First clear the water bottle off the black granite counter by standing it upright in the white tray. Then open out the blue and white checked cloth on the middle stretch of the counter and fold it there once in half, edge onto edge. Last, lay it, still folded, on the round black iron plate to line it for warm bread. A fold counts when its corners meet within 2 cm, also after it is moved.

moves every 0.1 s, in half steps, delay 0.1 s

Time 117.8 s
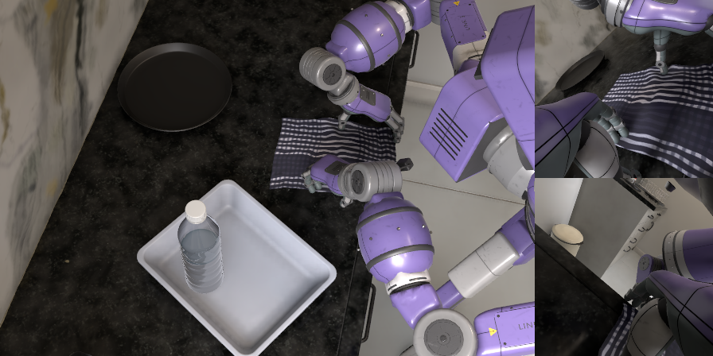C558 R559810479504600500600496492096t515492623i521606624m503606626r487607622e592749514 L539810438503600503566501425046t515484624i521423625m504423625r487422622e576769347

Rt500500499
hold
Rt500501500
Rt500500501
R500502500
hold
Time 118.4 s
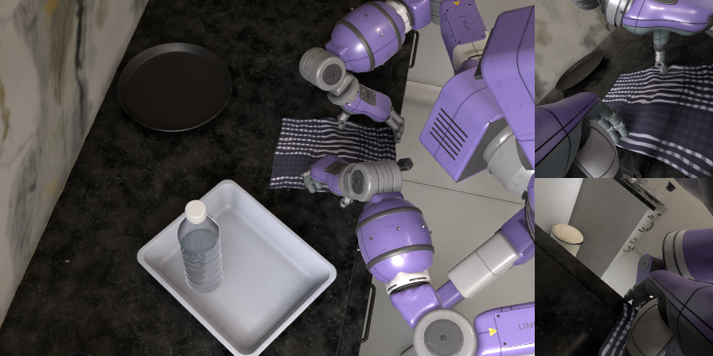C558 R559810479504600500600496492096t515491623i521606624m503606626r487607622e592749514 L539810438503600503566501425046t515484624i521423625m504423625r487422622e576769347

Rt500501500
hold
hold
Rt501500500
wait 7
Rt500502501i500498501
R501500497499504494500t500505502i500492501m501495499r500495500 L501504497498502501500
R504498491499512487500t500504501i500493501 L500502496498508501500m499499501
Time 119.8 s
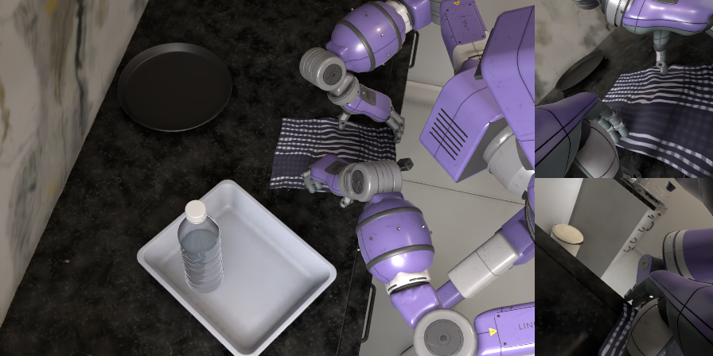C558 R559810479504600500600496493096t515491623i521606624m503606626r487607622e592749514 L539810438503600503566501425046t515484624i521423625m504423625r487422622e576769347

R505498485499516482500i500496500m500495500 L500502496499512498500
R505498485496518481500i500502499m500496501r500497499 L500502496499512498500
R506500487495518484500t499504501i500504498m500497500 L500504496499512498500m500500501
R510502485498518489500r500498500 L500504496499512498500
R511504484499518494500 L500502496499512498500
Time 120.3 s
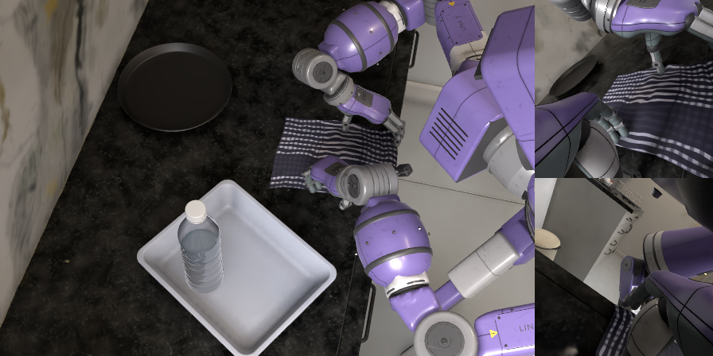C558 R561808475516599496596484477091t515491623i521595627m504598625r487599621e589749514 L539810437503600503558500418047t515484624i521423625m503421626r487422622e576768345

R514504485498518497500 L500502496500512500500m501501500
R512502488498514497500t500508502i500508498m500499500r500496500 L500502496500510500500
Rt500513503i500505499m500497501
Rt500503501i500503499m500500501r500501500 L500502500m500501500
Ri500500499m500501500
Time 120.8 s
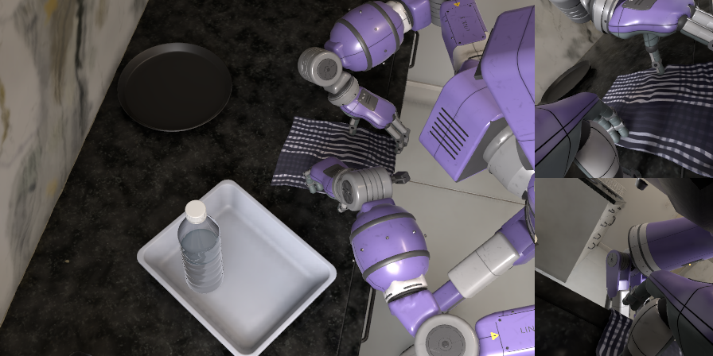C558 R563808472516599494593483467088t514495624i521600626m504597625r487596622e592750514 L539810436503600503551501414047t515484624i521423625m504422626r487422622e576768344

Ri500499499 Lm500501500
Rt501503501i500501500m500498500r500496500 Lm500501500
R500506500500500500500t501496500i500503500m500504500r500504500
R503508498504500507500t501495499
R507508496505500513500t501494499 L500504500
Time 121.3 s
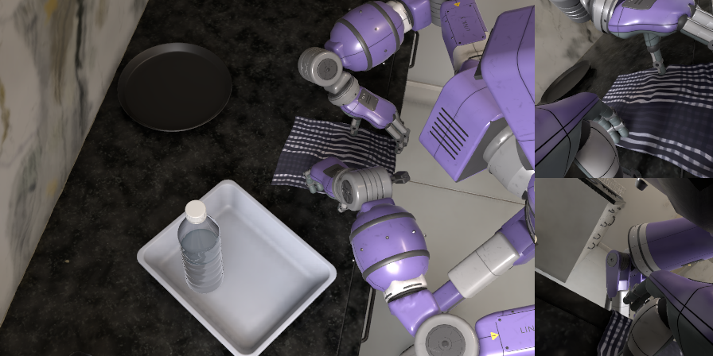C558 R563808472516599494593483467088t514496625i521601626m504597626r487597622e593750514 L539810436503600502551501414046t515484624i521423625m504423625r487422622e576768344

R505506497505500516500t501495499 L500504500499498498500
R502504499505500513500t501497499 L500502500499496498500
R492502502502498508500 L497502499500494500500
R484502505499494503500t500501500 L497504499500490500500
R481502507500494500500t499502501 L497504499500486500500
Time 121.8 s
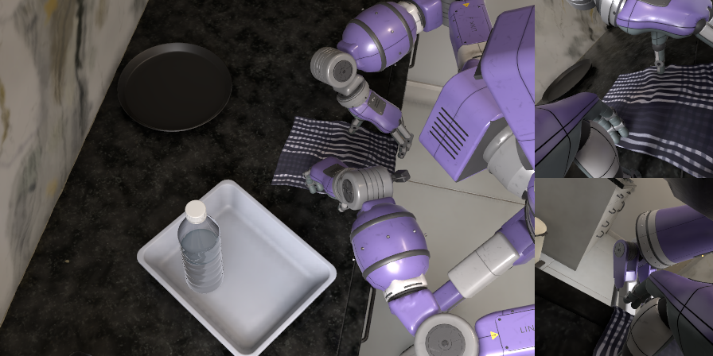C558 R563809472503600499594496467096t516490624i521602626m504602625r487603622e597750514 L539810437503600503553500416046t515484624i521423625m504423625r487422622e576768344

R479502508501496502500 L497502499500486500500
R481504507501496502500 L497502499499488498500m499499500
R484504505501496502500 L497504499499490498500
R490502503 L498504501500492500500
Lm500498501
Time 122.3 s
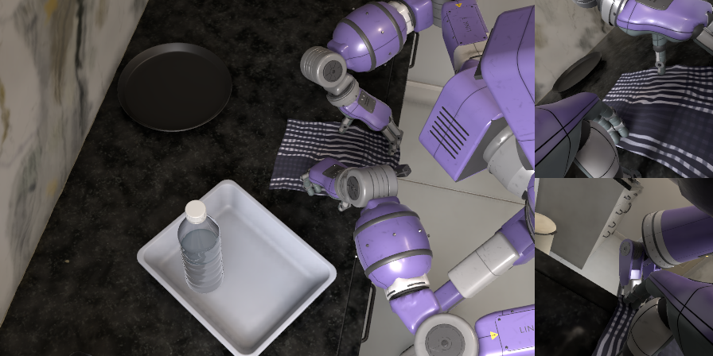C558 R558810474502600500596498471095t515492624i521602626m504602625r487603622e593750514 L538810436503600503563500423046t515484624i521423625m504424625r487422622e576769345

hold
hold
R500502500500498500500t501497499i500503499m500503500r500503500 Lm500497501
R503504501500494500500t501496499
R504504502500492500500t501496499 L497502499
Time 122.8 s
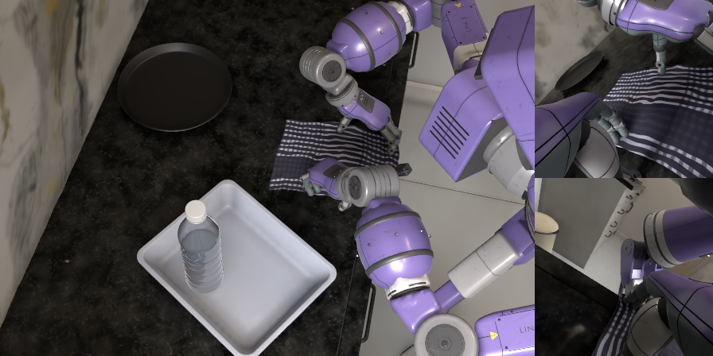C558 R558810474501600500596498474096t515490624i521604625m504603625r487605622e593750514 L538810437503600503564501423046t515484624i521423625m504424625r487422622e576769345

R501502502501494502500t500497499m500502500
R496504500501496502500 L494504497499498498500m500497502
R490504499499496503500 L492504495497496499500
R485504498499494503500t500501500m500501500 L490504494498496501500m499497502
R482502497501494502500 L489504493500496500500
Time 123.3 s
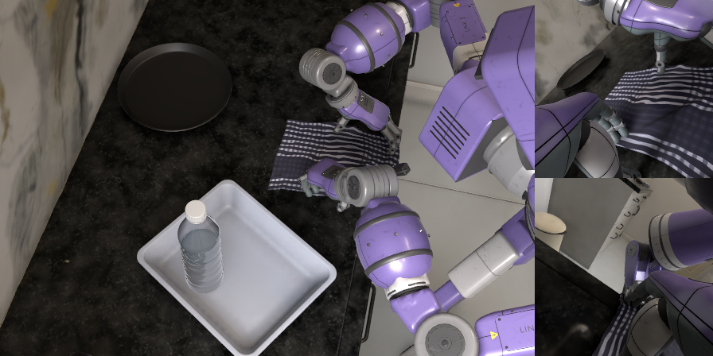C558 R557810474500600499598499478096t515487623i521605624m504607625r487606622e592750514 L537810436503600503565500424046t515484624i521423625m504423625r487422622e576769345

R480502498501496502500 L488504491499494498500m499497501
R480504498501496502500m500498501 L488504491499494498500
R480502498501494502500i500499501 L486504492499494498500
R479502496501494502500m500497501 L486506492500494500500
R481504495501496502500m500496501 L488504491500494500500
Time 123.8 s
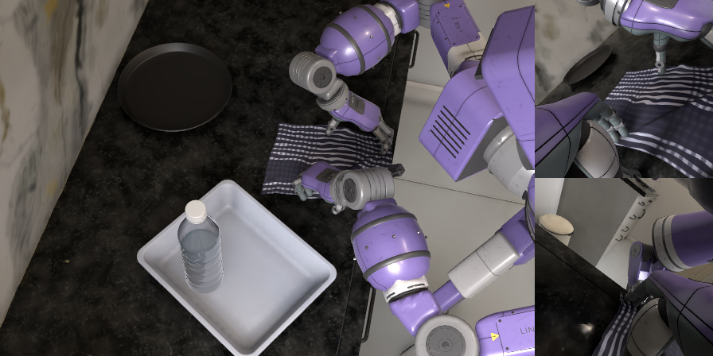C558 R552810473500600500599500483096t515489623i521605625m504607625r487606622e586750513 L534810434503600503569501427047t515484624i521423625m504422626r487422622e576769344

R481504495499496503500 L489504490499494498500
R482504497499496503500 L489504493497494499500m500499500
R486502496501496502500m500496501 L491506493
R490502499 L492506495499498498500
Rm500496501 L495504496499498498500m500499501
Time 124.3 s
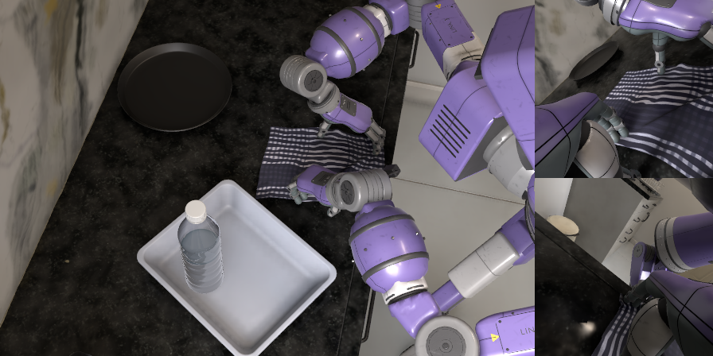C558 R548810472501600500599499487096t515489623i521603625m504605625r487606622e580750512 L532810432503600503572500430047t515484624i521423625m504422625r487422622e576769344

Ri501501500
Lm499500501
Ri501502499
Rm501497500 L500490500t500499500i500501500r500504500
L500470500500498500500t501494500i500503500m500501500r500506500e492478498
Ri499500500m501497500 L498460504503488498500t500498500m501503500r500502500e487462498
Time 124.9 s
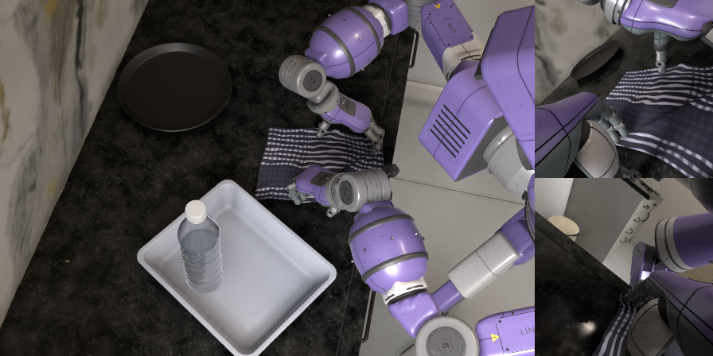C558 R548810472501600500599499487096t515489623i522605624m504605625r487606622e580750512 L532808432503600503572500431046t515483624i521423625m503422626r487424622e575767344

L494462510509472495500t500497500r500504500e490470503
Rm500497501 L493470516513460495500t500493499i500505499m500504499r500504500e493478511
L493480516513456495500t500500499i500501500m500501500r500499500e492478514
Rm500498501 L494488513511462496500t500502500i500499500e495488515
L496492509509470495500e498500513
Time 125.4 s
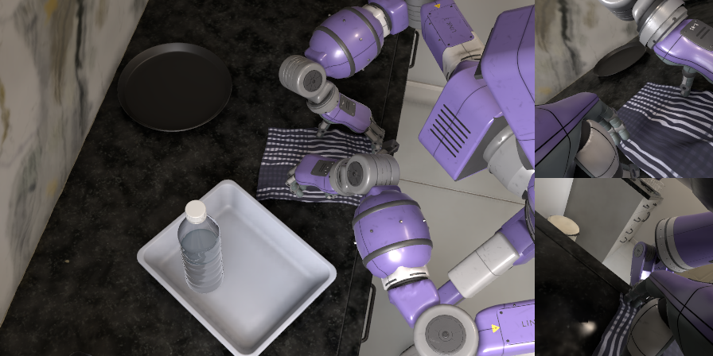C558 R548810472500600500599500487096t515489623i521605624m504604625r487606622e580750512 L531800435504599512588502453035t515477624i521428625m504426625r487429622e573761346

L498494508505482497500
L499498503502492499500
hold
hold
hold
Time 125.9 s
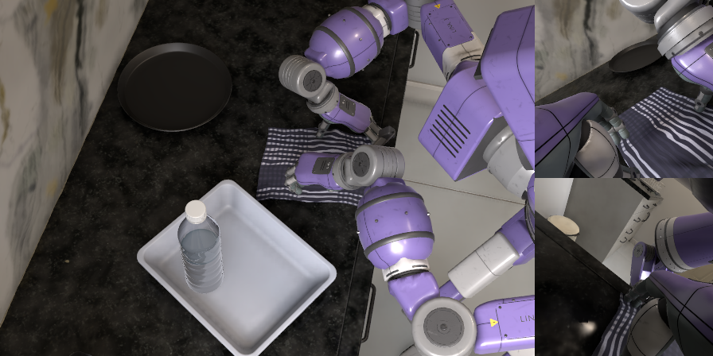C558 R548810472500600500599500487096t515489623i521605624m504604625r487606622e580750512 L530799437504598517594502467041t515481624i521426625m504425626r487425622e573761348

hold
R497474499t500509501i500493501m500495500r500497500
R491450501501496502500t500515501i500487501m500490500r500491500
R463452501500486500500t499516501i500486501m500489500r500489500
R438464502499478498500t499514500i500488500m500488500r500489500
R434478502501478497500t500514500i500489500m500488500r500489500e434474483
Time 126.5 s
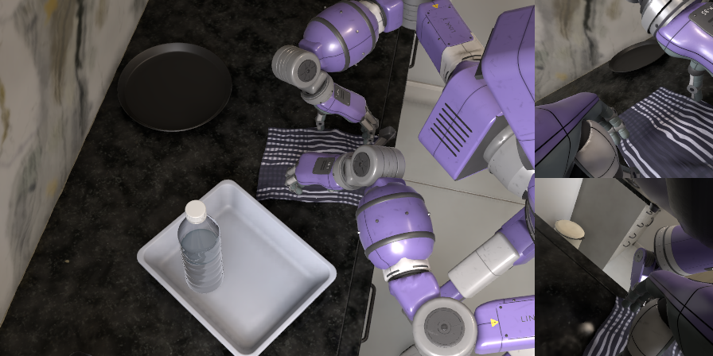C558 R543801472500600500600500494073t515504624i521591626m504593625r487596622e577749511 L530799437504598517594502467041t515481624i521426625m504425626r487425622e573761348

R447486501502482499500t500513500i500489500m500488500r500489500e447468485
R472494500500488500500t500505500i500489500m500488500r500489500
Rt500503500i500495500m500495500r500488500
Rt500502500i500496500m500495500r500495500
Rr500495500
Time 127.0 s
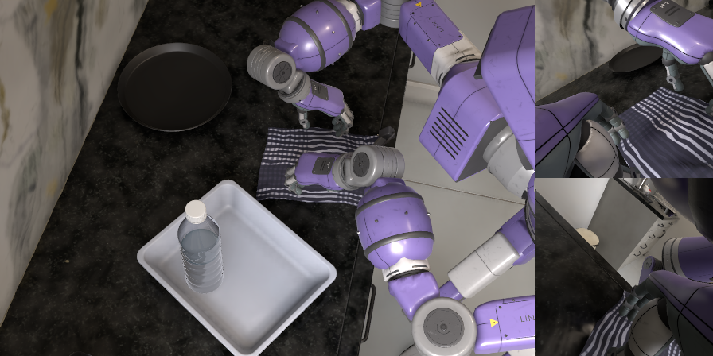C558 R533799473502600500600498506045t515517624i521576626m504578625r487578622e566745508 L530799437504598517594502467041t515481624i521426625m504425626r487425622e573761348

Ri500497500m500498500
R503510501i500499500m500499500 L500510504497500502500
R510532506500502500500t500501500 L502532511490500503500
R514548508500504500500 L503546512489500504500
R509550507 L502548511493500504500
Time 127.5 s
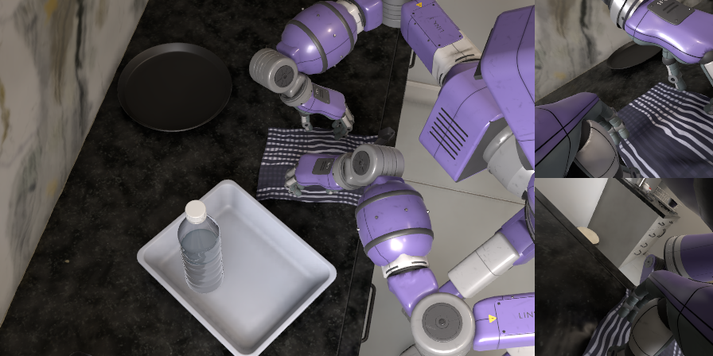C558 R535803473501600500600499505040t515519624i521574626m504575625r487575622e567745508 L530803438503599513594502467041t515481624i521426625m504425626r487425622e573761350

R504536502 L500536504497500502500e508524509
R500516500 L500518500
L500504500
R500500500
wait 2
R500502500 L500502500
R500504500 L500504500m500501499
